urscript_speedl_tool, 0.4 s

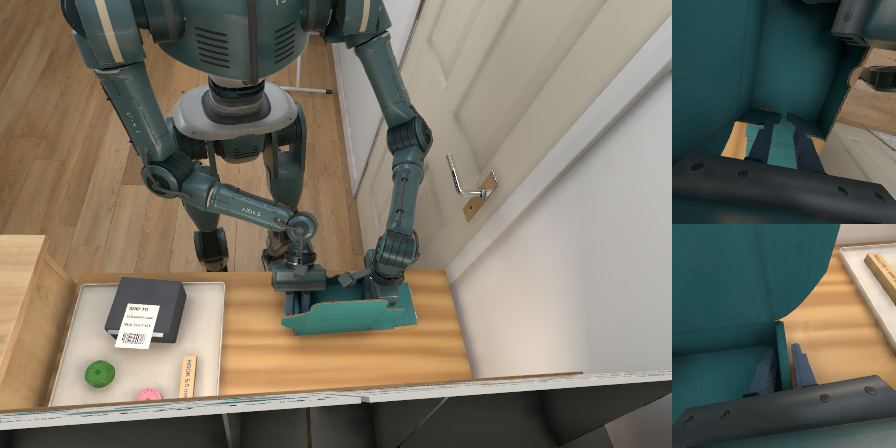R 49 852 297, 2 67 -75, -98 -14 -15, 22. L 212 815 348, 1 100 -2, -13 2 99, 28. Base. Camera 875, 14 83 54, 99 -16 0

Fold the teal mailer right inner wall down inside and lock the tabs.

speedl(in_tool([0.043, 0.011, -0.060, 0.11, -0.21, 0.09]), a=5) # right
rq_move(202) # right
speedl(in_tool([0.000, -0.005, -0.034, 0.00, 0.00, -0.01]), a=5) # left
rq_move(186) # left
set_base([0.000, 0.001, 0.003])
